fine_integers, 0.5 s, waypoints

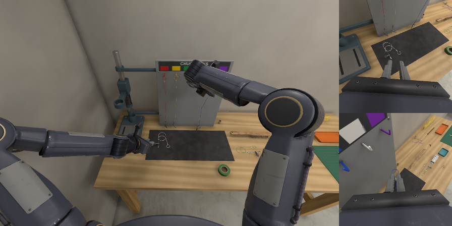R 640 -204 369, 45 -49 -75, -73 -68 0, 5. L 483 102 176, 57 -40 -72, -57 -82 0, 20. Base. Head 0 44. Camera 56 0 791, 72 0 -69, 0 -100 0
63998,-20374,36854,24730,-10756,9399,463,48335,10243,17636,25975,-8134,10429,1971,0,0,0,9,7606

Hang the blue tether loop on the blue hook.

65213,-16434,44242,26150,-4931,13378,0,48336,10250,17637,25974,-8129,10430,1971,0,0,0,17,7592
